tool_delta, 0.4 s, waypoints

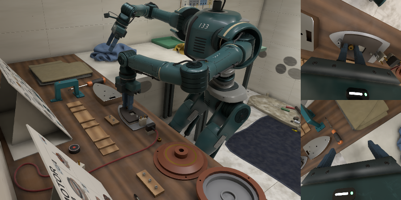R -203 377 1287, -47 87 -13, -26 0 97, 100. L -74 517 896, 0 100 0, 70 0 -72, 21. Base. Camera 558, 2 48 88, 100 -4 0

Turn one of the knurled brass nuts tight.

R500500500 L500499500499499399508 B500500500
